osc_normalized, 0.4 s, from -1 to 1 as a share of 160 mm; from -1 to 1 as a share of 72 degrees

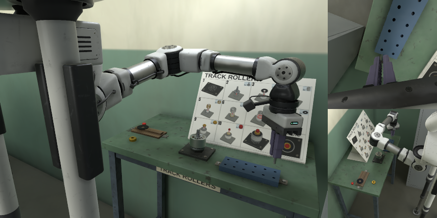R 546 -417 97, 0 -1 -100, 83 56 0, 6. Base. Camera -85 -439 387, 82 50 -29, 52 -85 0

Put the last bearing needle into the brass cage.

[0.080, 0.456, 0.206, 0.000, 0.000, 0.000, 1.00, 0.000, 0.000, 0.000]
